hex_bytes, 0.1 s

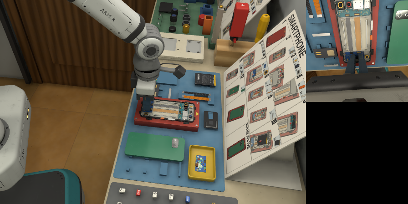R -5 643 601, 0 100 0, -10 0 -99, 8. Base. Camera 681, 1 72 69, 100 -2 0

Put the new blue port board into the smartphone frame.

800800800800800800CAD800800800
